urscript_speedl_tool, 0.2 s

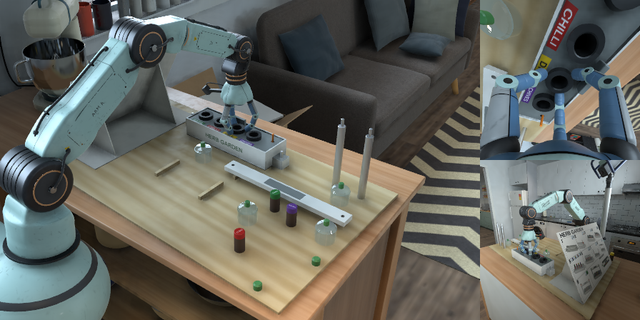R -11 809 1438, 1 100 0, 65 -1 76, 44, tips 0 -31 146, 25 14 146, -26 14 146. Base. Camera 889, 0 54 84, 100 0 0

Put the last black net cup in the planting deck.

speedl(in_tool([0.000, 0.000, 0.002, 0.00, 0.00, 0.00]), a=5)
rq_move(168)
set_thumb([0.000, 0.000, 0.000])
set_index([0.000, 0.000, 0.000])
set_middle([0.000, 0.000, 0.000])
set_base([0.000, 0.000, 0.00])
